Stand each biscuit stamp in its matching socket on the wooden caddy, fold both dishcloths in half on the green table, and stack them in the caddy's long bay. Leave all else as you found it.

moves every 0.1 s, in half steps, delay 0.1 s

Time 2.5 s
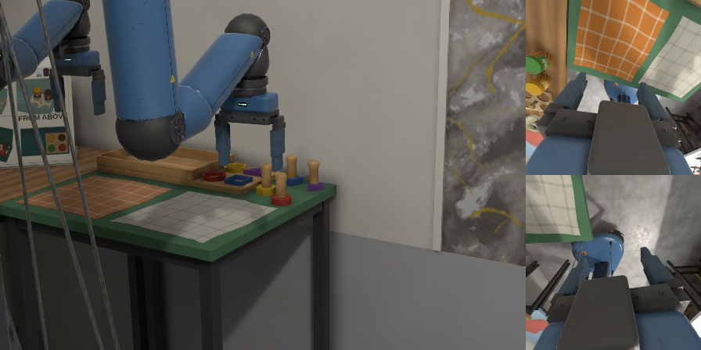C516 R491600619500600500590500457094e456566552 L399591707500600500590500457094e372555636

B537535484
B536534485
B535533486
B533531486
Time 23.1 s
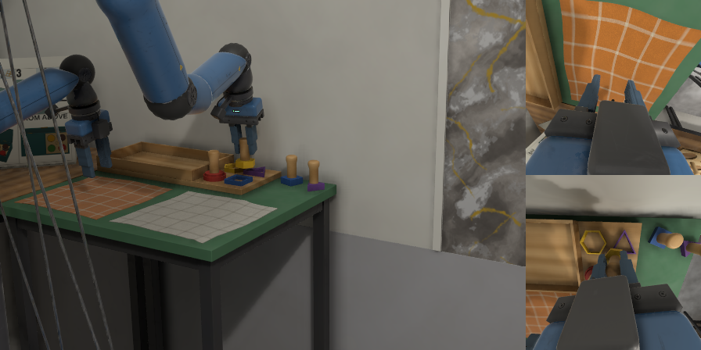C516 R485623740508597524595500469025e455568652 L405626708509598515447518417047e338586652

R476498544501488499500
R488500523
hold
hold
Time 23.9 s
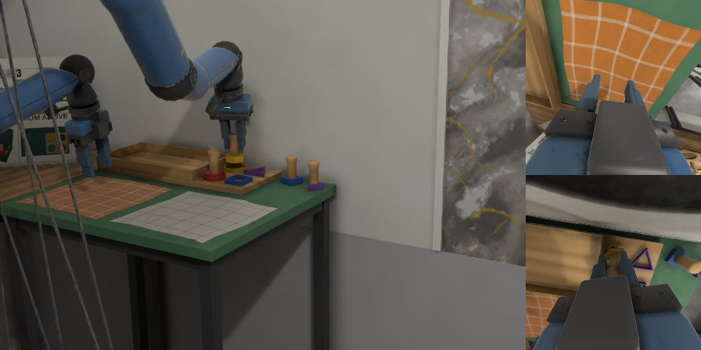C516 R481624749506597525597500476025e454565657 L405626708509598515447518417047e338586652

R500516500
R501516499
R501514499
R500512500
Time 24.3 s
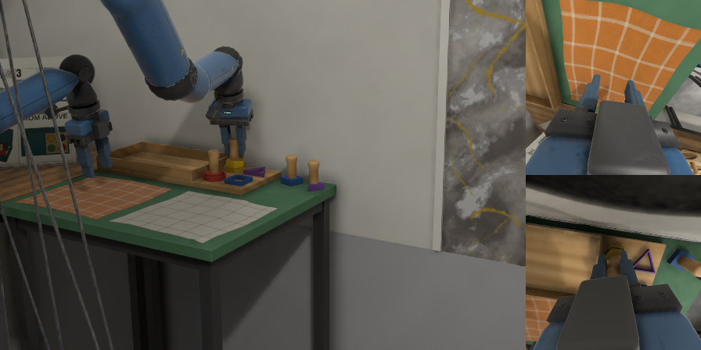C516 R481627748506597525597500476025e454565657 L405626708509598515447518417047e338586652

R500510500
R500508500
hold
hold
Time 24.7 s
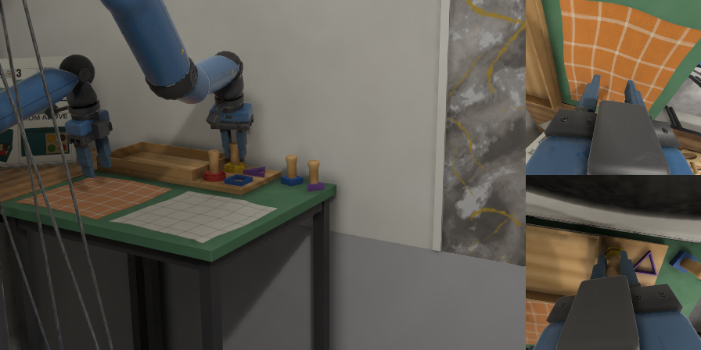C516 R481629749506596525597500476025e455564658 L405626708509598515447518417047e338586652

R499502499500500500513
hold
hold
hold
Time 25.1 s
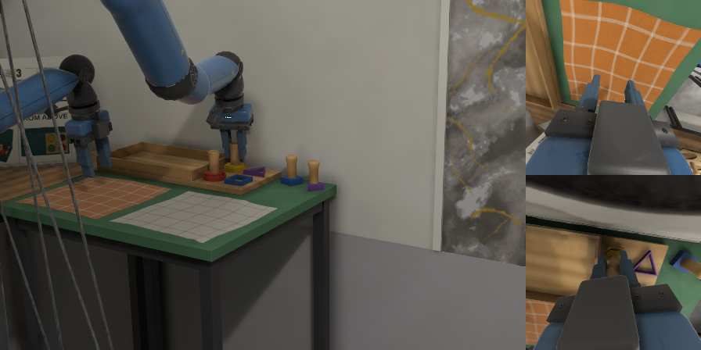C516 R481629749506596526597500476025e454565657 L405626708509598515447518417047e338586652

hold
hold
R500486500
R500462500
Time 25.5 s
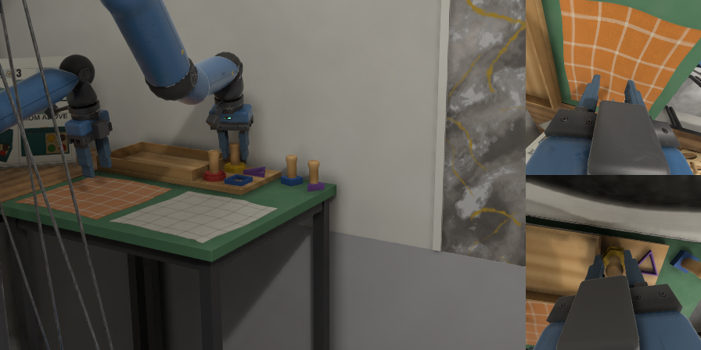C516 R481629748506596525597500476038e454565657 L405626708509598515447518417047e338586652

R503444500
R506440497500502500500
R521452487499506501506
R545476475499512501500
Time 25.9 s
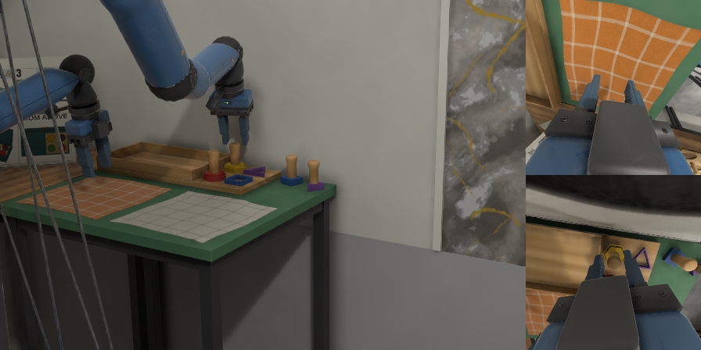C516 R483617747507597525596500474038e455565656 L405626708509598515447518417047e338586652

R568494464500518500500
R585502453500524500500
R592508449500526500500
R592516449500526500500
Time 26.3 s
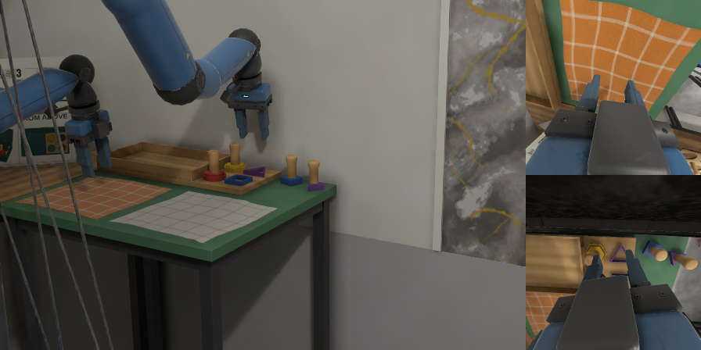C516 R498616739510597524592501460044e461567652 L405626708509598515447518417047e338586652

R580520455499522499500
R560518467499516499500
R534512481500510500500
R513506493
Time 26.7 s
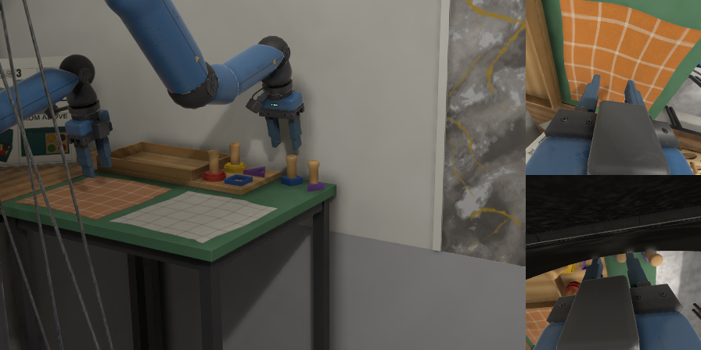C516 R515621730513597522584500446044e466567649 L405626708509598515447518417047e338586652

hold
hold
hold
hold
R500514500
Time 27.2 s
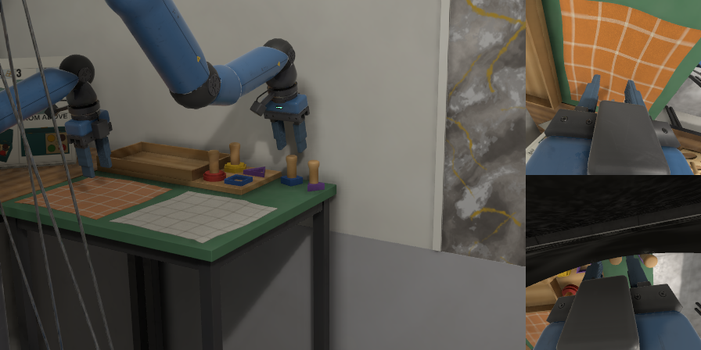C516 R515621730514597522584500446044e466567649 L405626708509598515447518417047e338586652

R500530500
R503540500
R503542500
R501536501
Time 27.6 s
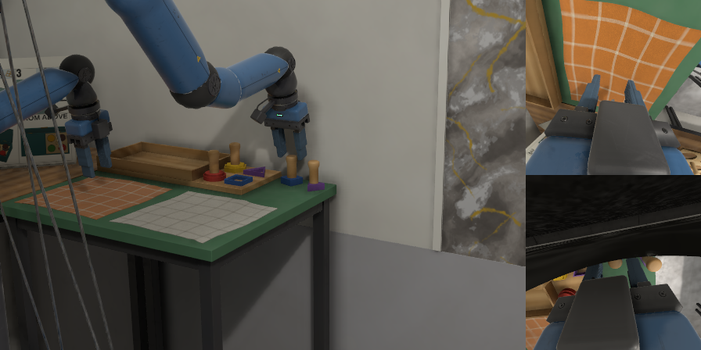C516 R515628730514597522584500446044e466567649 L405626708509598515447518417047e338586652

R501528501
R500516500
hold
hold
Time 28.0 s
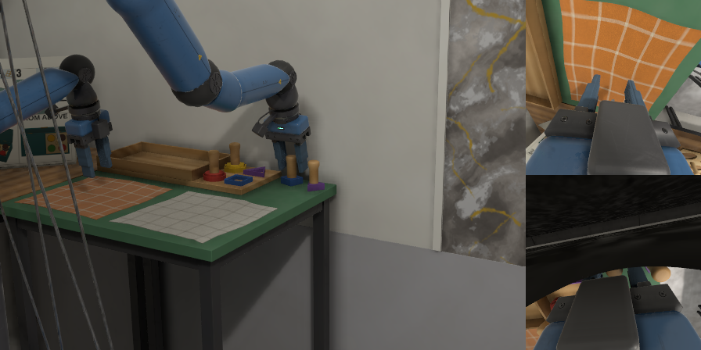C516 R515633730514597522584500446044e467566649 L405626708509598515447518417047e338586652

R500498500501500499468
hold
hold
hold
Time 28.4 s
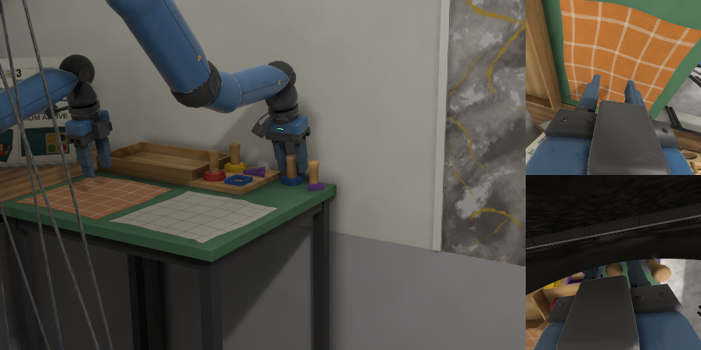C516 R515633730514596522584500446041e466567649 L405626708509598515447518417047e338586652

hold
hold
R500496500
R499478499
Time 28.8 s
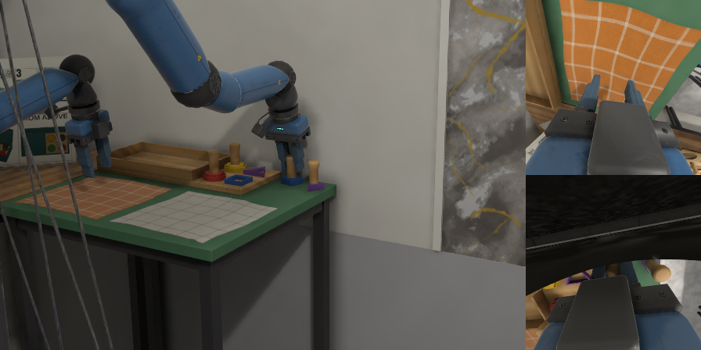C516 R515633730514596522584500446025e466567649 L405626708509598515447518417047e338586652

R494458497499498501500
R480454494499494501500
R461460488500488500500
R435478480499480499500
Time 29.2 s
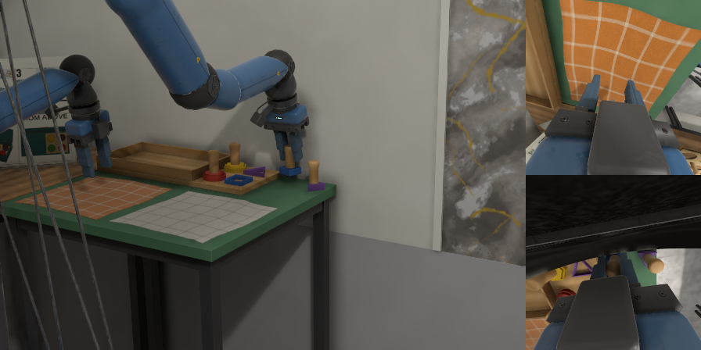C516 R512625729513597522586500449025e464570646 L405626708509598515447517417047e338586652

R414494475499474499500
R403502472500470500500
R404502471500470503500
R424502477499476501500
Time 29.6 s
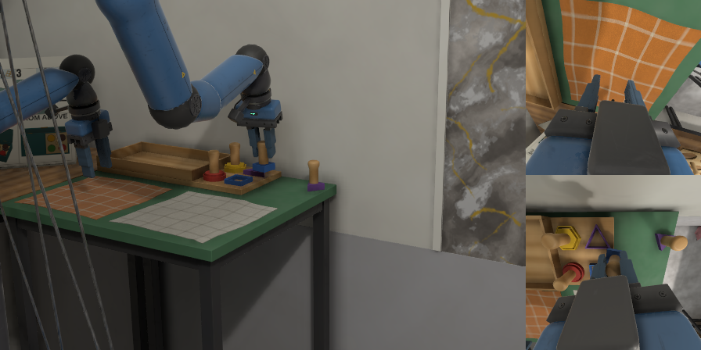C516 R491623723508597525595500470025e453578636 L405626708509598515447518417047e338586652

R448502484500482500500
R473502493
hold
hold
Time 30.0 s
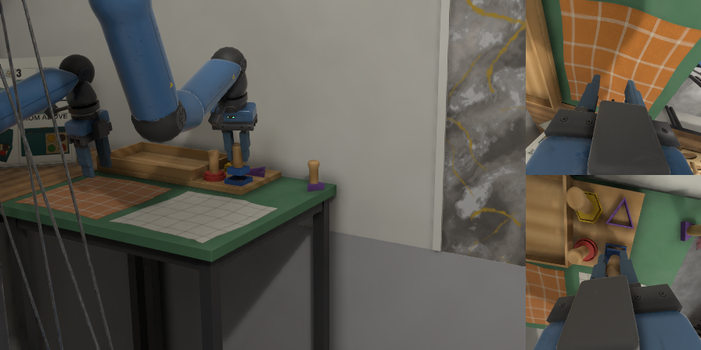C516 R483623721506597525598500478025e450580633 L405626708509598515447518417047e338586652

hold
R501504501
R501510504
R500514503
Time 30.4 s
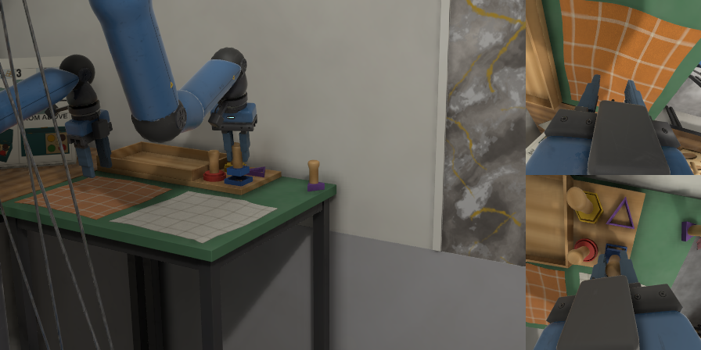C516 R484624721506597525598500478025e451580633 L405626708509598515447518417047e338586652

R500516500
R501516499
R500512500
R500510500
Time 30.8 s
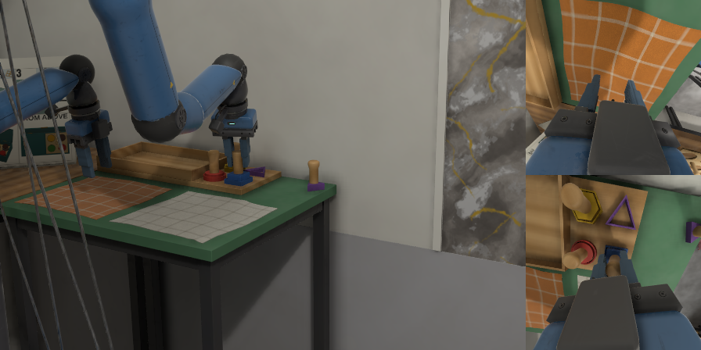C516 R484628721506597525598500478025e450580633 L405626708509598515447518417047e338586652

R500508500
hold
hold
R500502500500500500513
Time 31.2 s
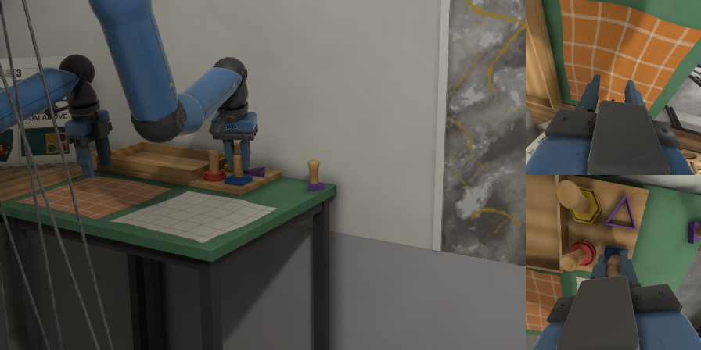C516 R484629721506597525597500478025e450580633 L405626708509598515447518417047e338586652

hold
hold
hold
R500486500
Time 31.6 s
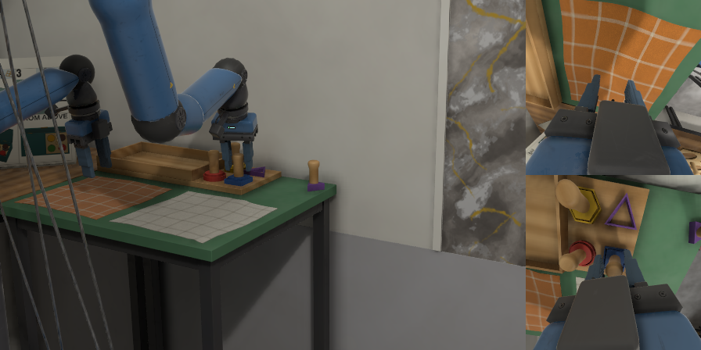C516 R484629721506597525598500478038e450580633 L405626708509598515447518417047e338586652

R500466500
R500450500
R503442500
R516450499500500500506
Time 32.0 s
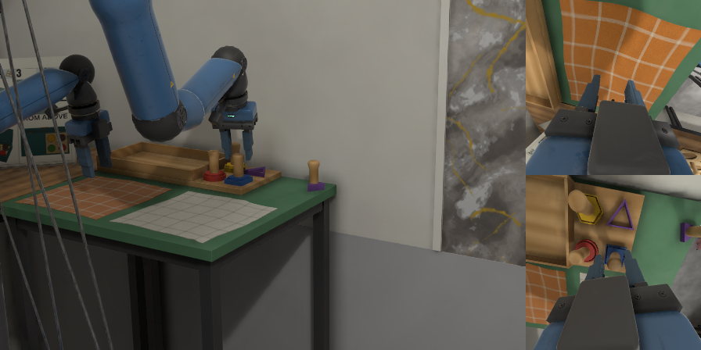C516 R484620721506596526597500478038e451579634 L405626708509598515447518417047e338586652

R535472496
R558490493499500501500
R581498494
R593502492
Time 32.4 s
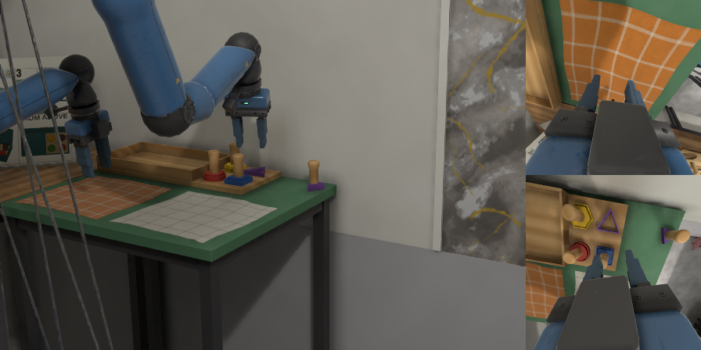C516 R496616720505597525598500478044e457577637 L405626708509598515447518417047e338586652

R598502491
R596508490
R592516491
R579520492
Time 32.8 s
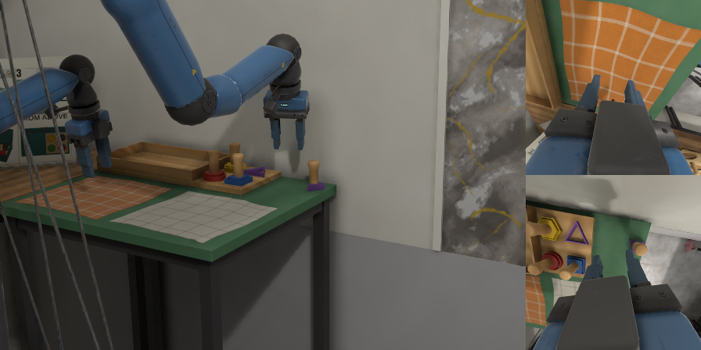C516 R518618718505597525598501478044e467572640 L405626708509598515447518417047e338586652

R558516493
R533510496
R513502499
hold
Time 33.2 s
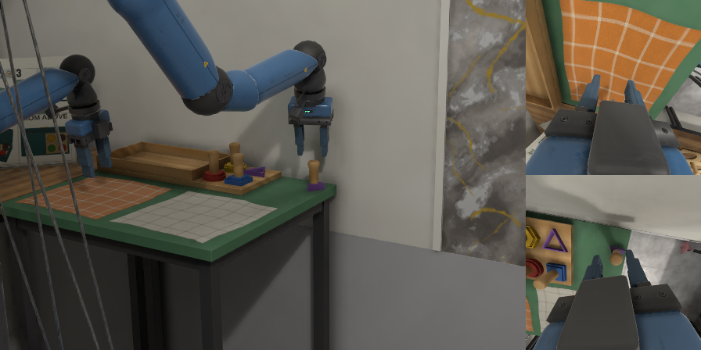C516 R527621717505597525598500478044e472569642 L405626708509598515447518417047e338586652

hold
hold
R500516500500498500500
R501532501
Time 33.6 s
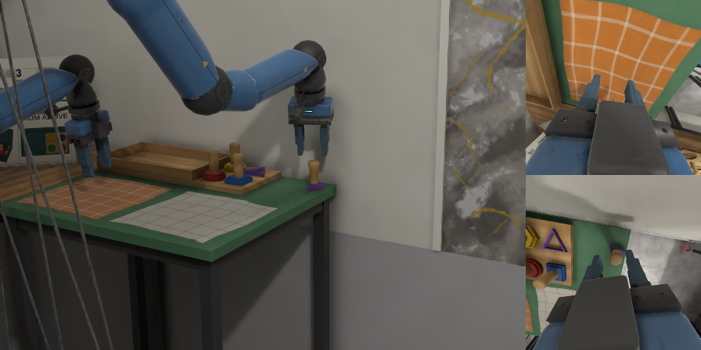C516 R526623717505597525598500479044e472569642 L405626708509598515447518417047e338586652

R503540500
R501542499
R500538500
R500530500
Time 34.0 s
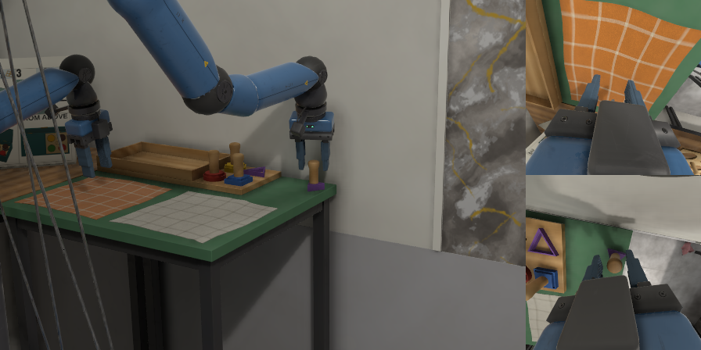C516 R527631717505597525598500479044e472569642 L405626708509598515447518417047e338586652

R500516500
hold
hold
R500498500501500499468
hold
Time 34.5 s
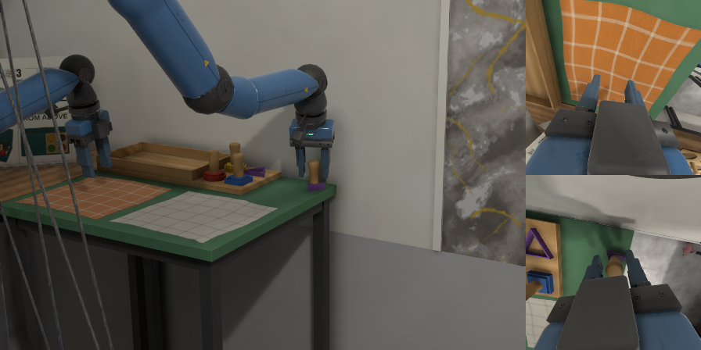C516 R527633717505597525598500479044e472569642 L405626708509598515447518417047e338586652

hold
hold
hold
hold
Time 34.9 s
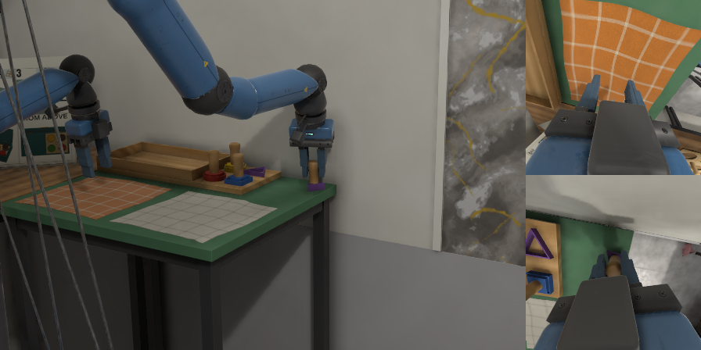C516 R527633717506596526598500479026e472569642 L405626708509598515447518417047e338586652

R500496500
R499478499
R497458500499498499500
R493454504497492500500
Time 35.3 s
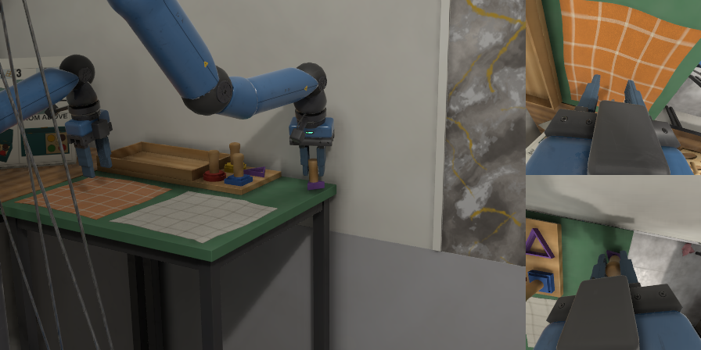C516 R527630717506596526598500479025e472569641 L405626708509598515447518417047e338586652

R486460508497486500500
R479476513497480500500
R472492517497472500500
R466498519497468500500
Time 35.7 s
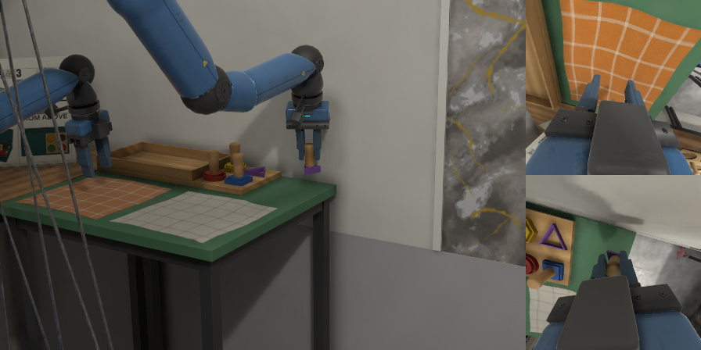C516 R523623720503597524600499492025e471568643 L405626708509598515447518417047e338586652

R464498521497466500500
R466500519497466500500
R464502518499466501500
R464500518499466501500
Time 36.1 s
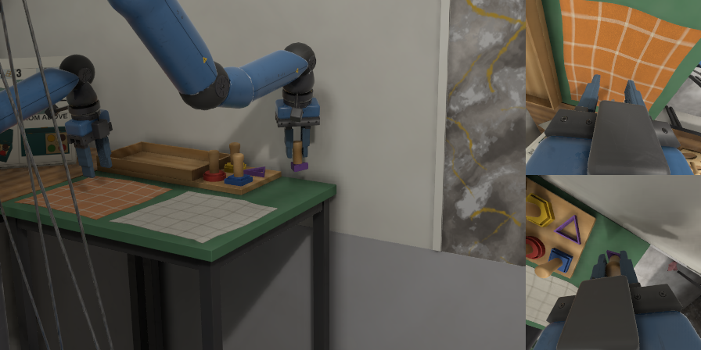C516 R515623724497598522598499518025e470567647 L405626708509598515447518417047e338586652

R466498519499466501500
R464500521500466500500
R464500518500468500500
R464500518501468501500
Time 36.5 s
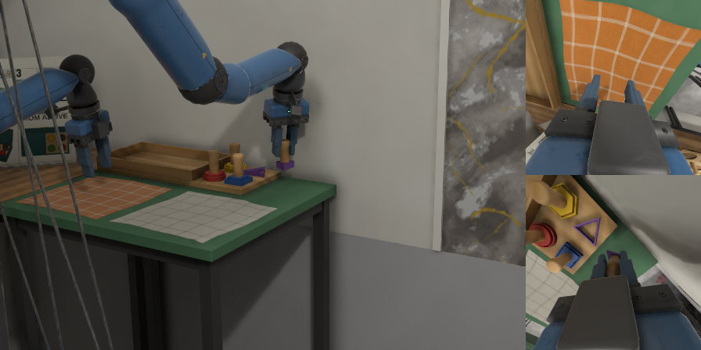C516 R507624728491598520590500543025e469565650 L405626708509598515447518417047e338586652

R466500519501466501500
R466500519501466501500
R464498521501466501500
R466498519503466503500
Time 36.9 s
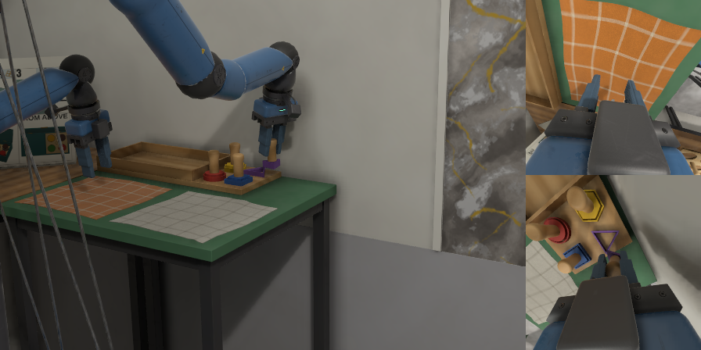C516 R499624733485597517576500565025e468562654 L405626708509598515447518417047e338586652

R467500518503468503500
R473500512503476503500
R482498510501484501500
R490500504501492501500
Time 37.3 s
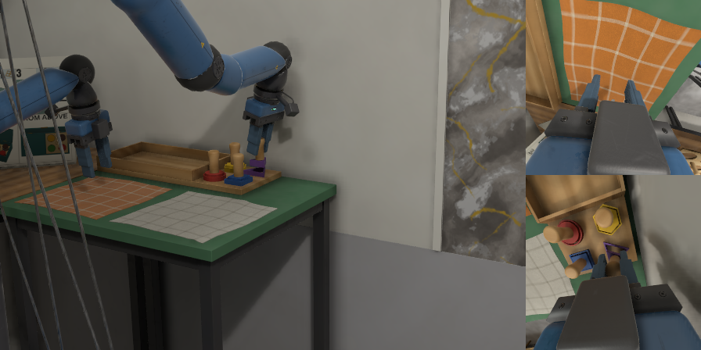C516 R493624736480597515560500580025e467560657 L405626708509598515447518417047e338586652

hold
R501500499500500500500
hold
R500500500
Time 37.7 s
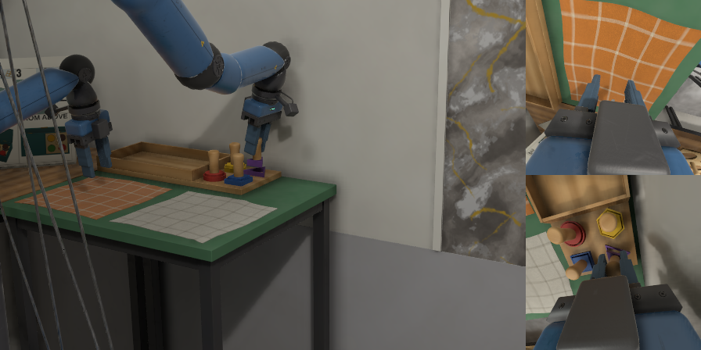C516 R492624737479597515558500581025e468560658 L405626708509598515447518417047e338586652

R500504500
R501510501500500497500
R501514501
R500514500
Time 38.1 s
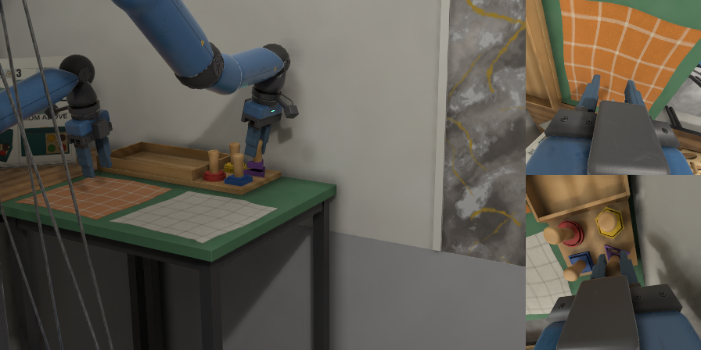C516 R493626737480597515558499581025e467559658 L405626708509598515447518417047e338586652

R500512500
R500512500
R500510500
R500508500
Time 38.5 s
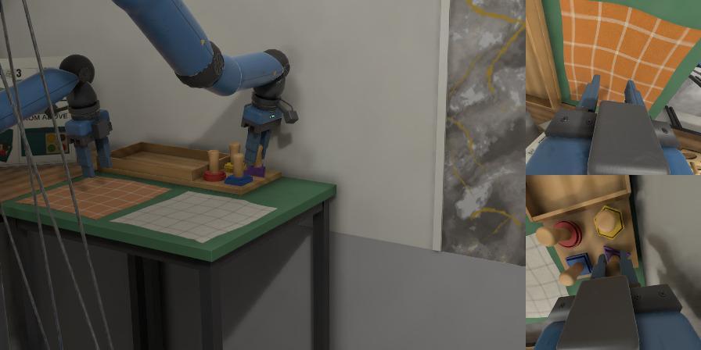C516 R492629737480597515558499581025e468559658 L405626708509598515447518417047e338586652

hold
hold
R500502500500502500513
hold
R500502500500500500500
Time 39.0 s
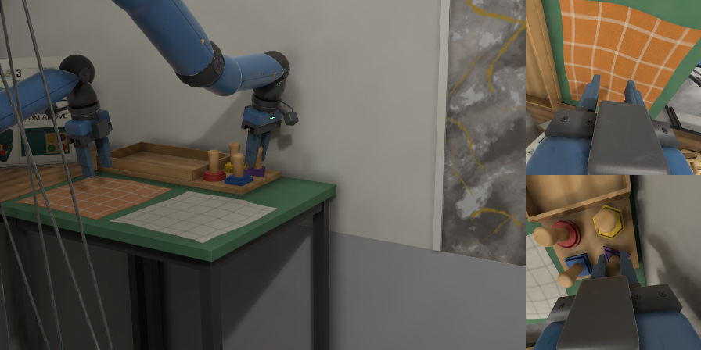C516 R493629737480597515559500581027e468559658 L405626708509598515447518417047e338586652

R500500500
R500494500
R499476499
R499454499
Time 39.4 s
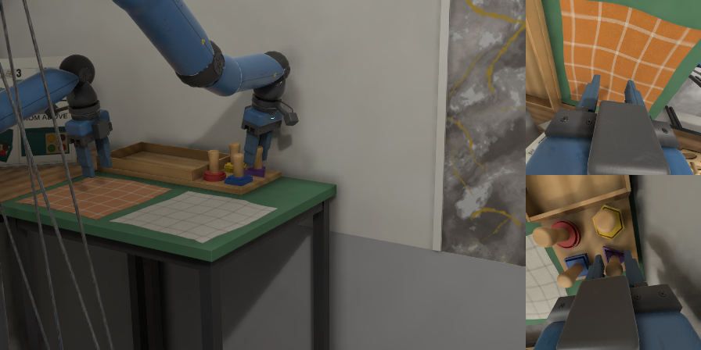C516 R493628737480597515559500581038e467559658 L405626708509598515447518417047e338586652

R499442496 L501500499
R500444489500500497509 L506500497
R497462469500500494500 L514500492
R496484448502502490500 L526500486499502501500
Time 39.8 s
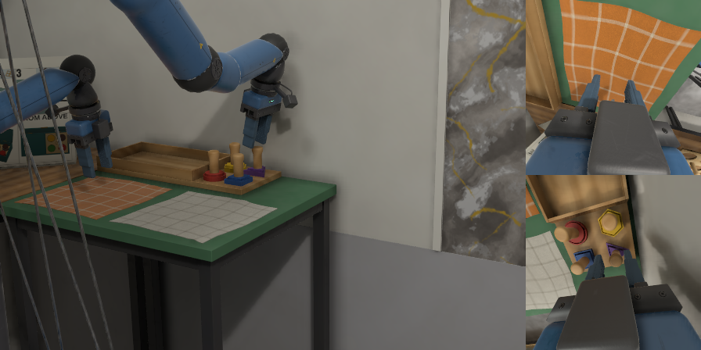C516 R492616735482597516559498581038e465564654 L406626708509598515447518417047e338586652

R494498422502502484500 L537500481
R491502405503502480500 L545498475499502501500
R490502398502502479500 L548500472
R491502397502502479500 L550500474499502501500
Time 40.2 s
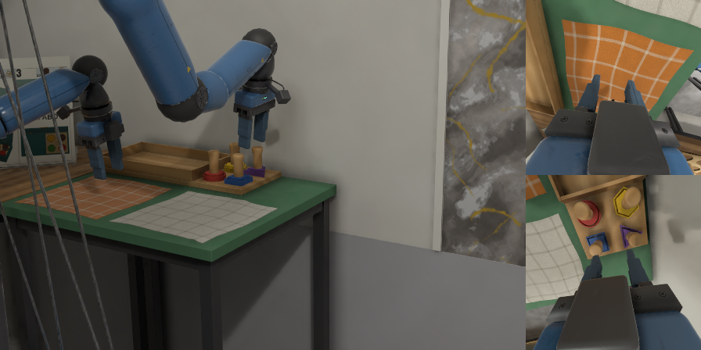C516 R491616714497598518559487580047e456578636 L416626702508599514446516418047e343587657

R492504398502502479500 L548500475499504501500
R491508400499502482500 L548500475497504500500
R490516398497502489500 L548500475
R488522399496502496500 L548500475499502501500
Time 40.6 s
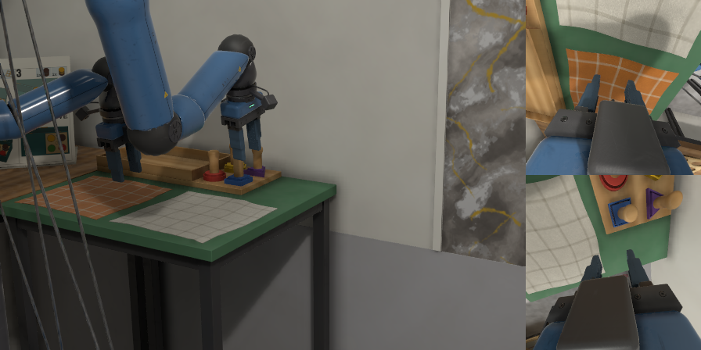C516 R489617695509598519558480579047e446585615 L426627697508599512444515419047e350587660

R487528401494500500500 L547500474499504501500
R487530401491500503500 L547500474
R485532402491500506500 L547502476497502500500
R485532408491500506500 L543504478496502501500
